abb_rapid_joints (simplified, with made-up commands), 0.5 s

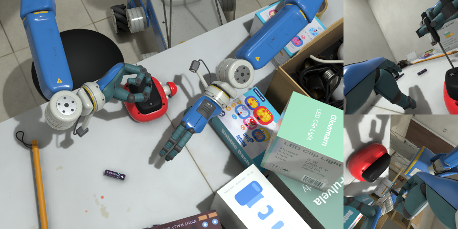R joints 43 68 -50 63 -23 105 -10, 524 -305 142, 31 93 -21, -95 31 -3, 0, tips 18 37 107, 19 54 108, 7 45 63. L joints 63 3 -68 55 7 -9 73, 635 -290 50, 21 -62 -76, -65 49 -58, 85, tips 15 3 124, 21 -97 125, 4 -97 125. Torso joints 503. Base. Camera 1125 -509 1289, -41 17 -90, 29 96 6
T_ROB_R: MoveAbsJ [43.1,68.0,-49.7,63.5,-22.7,104.8,-10.3], v10, fine, tool0;
T_ROB_R: g_MoveTo 0.0;
T_ROB_R: Set_thumb [18.4,36.7,106.6];
T_ROB_R: Set_index [18.8,53.6,108.3];
T_ROB_R: Set_middle [6.7,45.3,63.0];
T_ROB_L: MoveAbsJ [63.2,2.9,-68.4,55.0,7.5,-9.1,72.8], v10, fine, tool0;
T_ROB_L: g_MoveTo 84.7;
T_ROB_L: Set_thumb [15.2,3.1,124.3];
T_ROB_L: Set_index [21.1,-96.5,125.4];
T_ROB_L: Set_middle [4.2,-96.8,125.2];
Set_torso [502.7];
Set_base [0.0,0.0,0.0];

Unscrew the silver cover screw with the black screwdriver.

T_ROB_R: MoveAbsJ [34.8,76.1,-45.7,76.5,-16.7,88.8,-8.4], v150, fine, tool0;
T_ROB_R: Set_thumb [18.2,41.0,105.2];
T_ROB_R: Set_index [20.9,46.5,103.2];
T_ROB_L: MoveAbsJ [63.1,2.9,-68.4,55.3,7.4,-9.3,72.8], v10, fine, tool0;
